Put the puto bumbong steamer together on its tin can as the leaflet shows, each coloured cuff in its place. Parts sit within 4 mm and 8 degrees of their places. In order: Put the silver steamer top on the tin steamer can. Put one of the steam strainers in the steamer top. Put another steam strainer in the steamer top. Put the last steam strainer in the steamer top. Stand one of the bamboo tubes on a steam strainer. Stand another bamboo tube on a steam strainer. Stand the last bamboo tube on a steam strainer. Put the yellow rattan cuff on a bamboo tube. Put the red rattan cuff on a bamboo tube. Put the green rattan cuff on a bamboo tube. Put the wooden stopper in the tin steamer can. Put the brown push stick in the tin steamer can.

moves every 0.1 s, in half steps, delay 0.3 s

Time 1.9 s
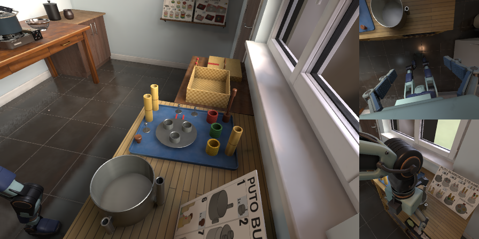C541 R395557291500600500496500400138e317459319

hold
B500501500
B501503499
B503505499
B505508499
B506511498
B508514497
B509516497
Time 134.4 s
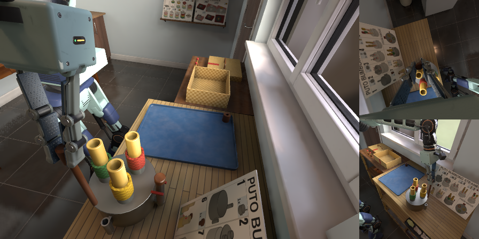C541 R458556290494597475402499521019e436490392

R500520500
R499508502
R500502500
hold
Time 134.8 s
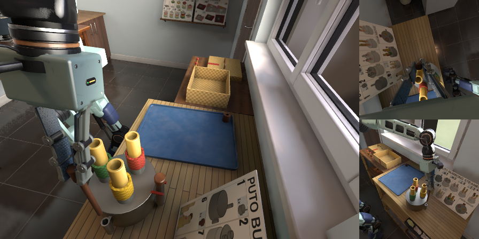C541 R458567290494597475402500521019e439492392

R500500500500502500500
hold
hold
hold
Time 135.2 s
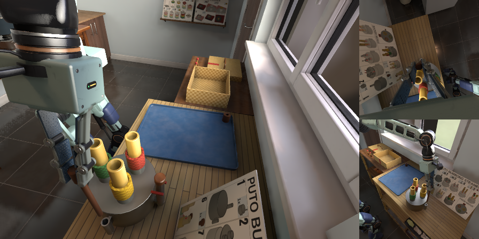C541 R458567290494597475402500521019e439492392

R500518500
R500534500
R503542500
R503542500501500498500
R502538501
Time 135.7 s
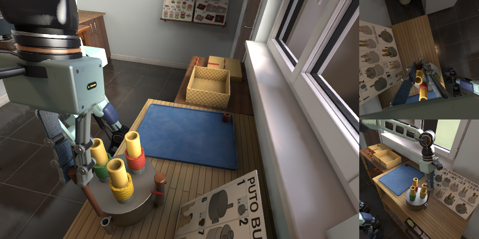C541 R458569290494597475402500522019e439492392

R498532499
R500524500
R500518500
R502512501
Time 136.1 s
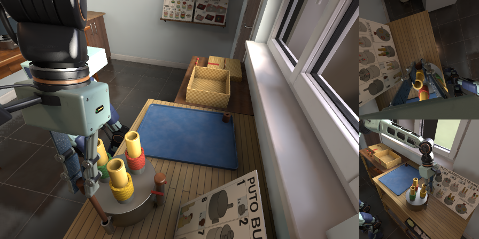C541 R459578290495597475402500522019e441495391

hold
hold
hold
R500524500
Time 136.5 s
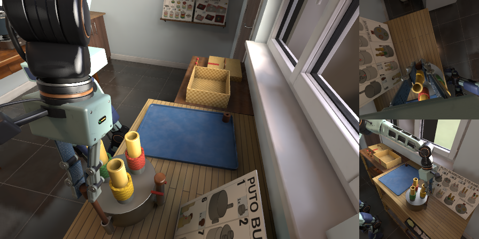C541 R459582290495597475402500522019e441496391

R500548500
R500558500
R498548499
R500536500
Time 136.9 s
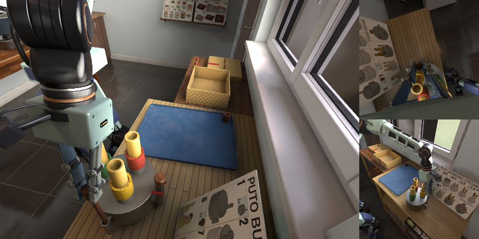C541 R459585290494597475402500522019e442496390

R500524500
R500510500
hold
hold
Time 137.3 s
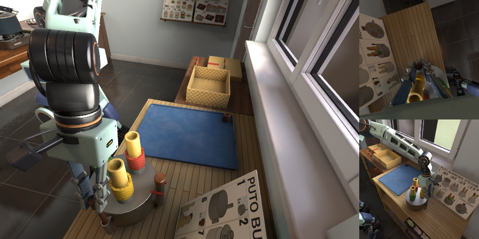C541 R459595290495597475402500522019e443500389

R500506500502500501514
hold
hold
hold
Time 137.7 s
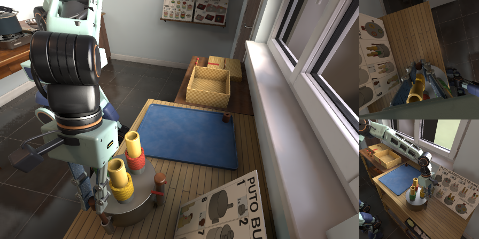C541 R459595290495597475402500522019e443500389

R500494500
R500474500
R498450503
R496426509e491472521
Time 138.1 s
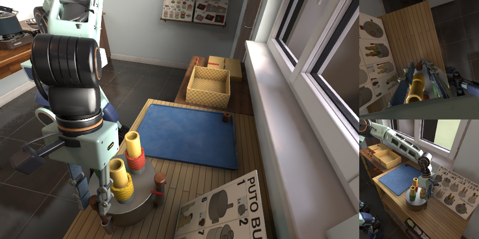C541 R459596290494597476402500522033e444501388

R492412517
R486412532
R475420546500500500540
R465440562500500500540
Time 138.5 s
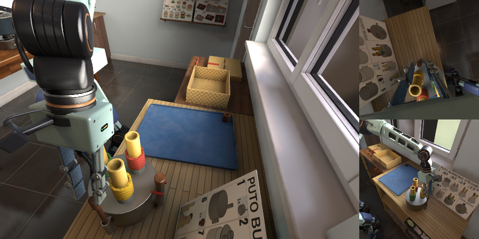C541 R458583291494597476402500521033e442497391

R463458568502502501540
R469474560502502501540
R478484541502500501530
R489494522
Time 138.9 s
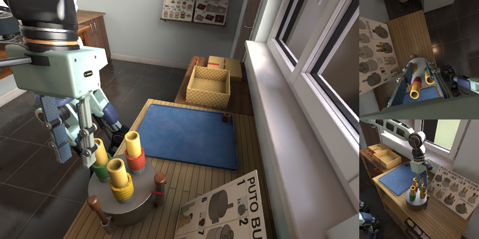C541 R452568303495597475402501521044e437484402

hold
hold
hold
hold
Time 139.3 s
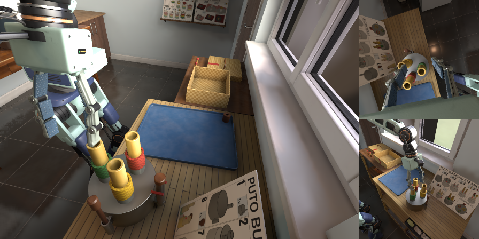C541 R448565310495597475402501521080e433477410

hold
R500500500
hold
hold
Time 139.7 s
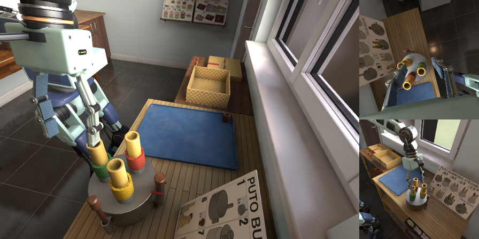C541 R448565310495597476402500522080e433477410

hold
hold
hold
hold
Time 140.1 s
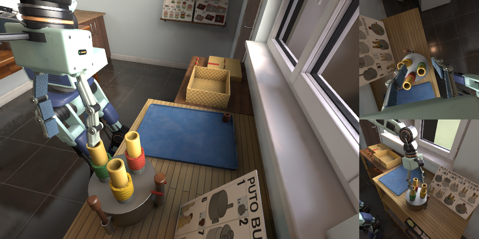C541 R448565310495597476402500522080e433477410

done
